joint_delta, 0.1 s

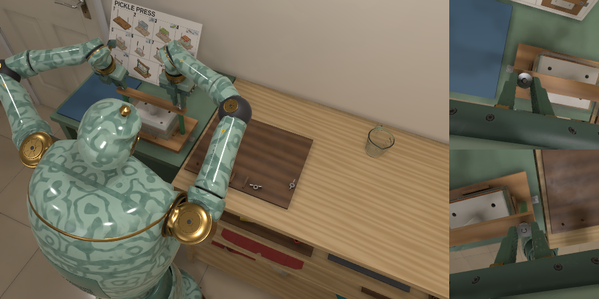R joints 123 0 -98 72 -102 109 33, 499 50 191, 0 0 -100, 4 -100 0, 22. L joints 125 64 -97 121 -124 105 26, 486 290 187, 34 2 -94, 4 -100 0, 22. Torso joints 260. Base. Camera -233 -464 1123, 54 24 -81, 44 -90 2

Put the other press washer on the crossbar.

R498501500503499498502478 L496502500504498496504478 B500500500
